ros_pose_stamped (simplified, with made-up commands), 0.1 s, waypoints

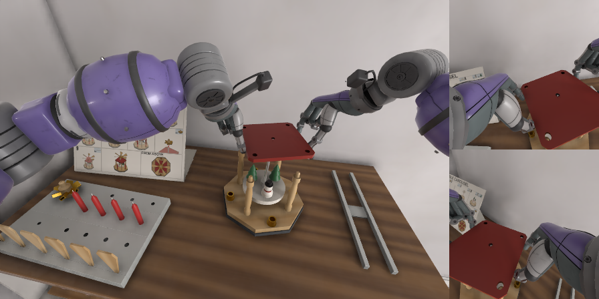R 626 -120 1045, -9 34 -94, 96 27 1, 32, tips 15 14 124, 15 79 126, 6 43 74, -10 40 66. L 582 40 1046, 8 -31 -95, -96 -27 0, 32, tips 15 -14 125, 15 -79 125, 6 -44 74, -10 -40 66. Base. Head 9 36. Camera 178 13 1313, 80 12 -59, 15 -99 0
right_pose: {position: {x: 0.6258, y: -0.1197, z: 1.0453}, orientation: {x: -0.595, y: -0.784, z: -0.111, w: 0.140}}
right_gripper: {position: 0.0320}
right_thumb: {thumb_x: 0.0151, thumb_y: 0.0142, thumb_z: 0.1244}
right_index: {index_x: 0.0153, index_y: 0.0792, index_z: 0.1255}
right_middle: {middle_x: 0.0062, middle_y: 0.0431, middle_z: 0.0738}
right_ring: {ring_x: -0.0101, ring_y: 0.0404, ring_z: 0.0657}
left_pose: {position: {x: 0.5820, y: 0.0397, z: 1.0461}, orientation: {x: 0.785, y: -0.597, z: 0.130, w: 0.100}}
left_gripper: {position: 0.0322}
left_thumb: {thumb_x: 0.0150, thumb_y: -0.0140, thumb_z: 0.1248}
left_index: {index_x: 0.0149, index_y: -0.0788, index_z: 0.1253}
left_middle: {middle_x: 0.0064, middle_y: -0.0437, middle_z: 0.0742}
left_ring: {ring_x: -0.0099, ring_y: -0.0404, ring_z: 0.0661}
base: {forward: 0.0000, left: 0.0000, turn_left: 0.000}
head: {pan: 0.155, tilt: 0.633}

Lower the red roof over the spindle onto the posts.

right_pose: {position: {x: 0.6270, y: -0.1120, z: 1.0252}, orientation: {x: -0.593, y: -0.785, z: -0.112, w: 0.143}}
right_gripper: {position: 0.0309}
right_thumb: {thumb_x: 0.0220, thumb_y: 0.0144, thumb_z: 0.1245}
right_index: {index_x: 0.0167, index_y: 0.0772, index_z: 0.1248}
right_middle: {middle_x: 0.0062, middle_y: 0.0431, middle_z: 0.0739}
right_ring: {ring_x: -0.0104, ring_y: 0.0404, ring_z: 0.0661}
left_pose: {position: {x: 0.5860, y: 0.0383, z: 1.0256}, orientation: {x: 0.783, y: -0.598, z: 0.135, w: 0.108}}
left_gripper: {position: 0.0306}
left_thumb: {thumb_x: 0.0248, thumb_y: -0.0150, thumb_z: 0.1238}
left_index: {index_x: 0.0149, index_y: -0.0799, index_z: 0.1253}
left_middle: {middle_x: 0.0064, middle_y: -0.0441, middle_z: 0.0727}
left_ring: {ring_x: -0.0098, ring_y: -0.0405, ring_z: 0.0655}
base: {forward: -0.0003, left: -0.0001, turn_left: 0.000}
head: {pan: 0.159, tilt: 0.634}
